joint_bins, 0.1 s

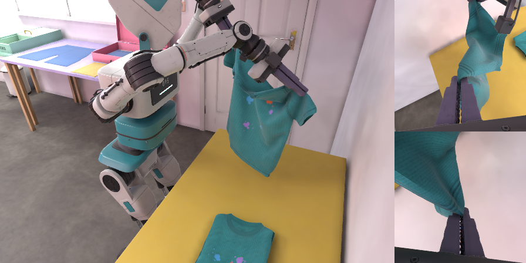R joints 130 18 -104 76 -91 62 -72, 658 -35 442, 76 18 -62, 39 64 66, 3. L joints 154 30 -94 98 -66 94 49, 407 99 512, 62 -3 -78, -28 -94 -18, 4. Torso joints 313. Base. Camera 707 -893 811, -36 76 -54, 91 42 -1

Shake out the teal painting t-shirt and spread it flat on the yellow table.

126 123 130 121 130 127 114 10 129 127 128 127 131 131 132 13 128 128 128 128
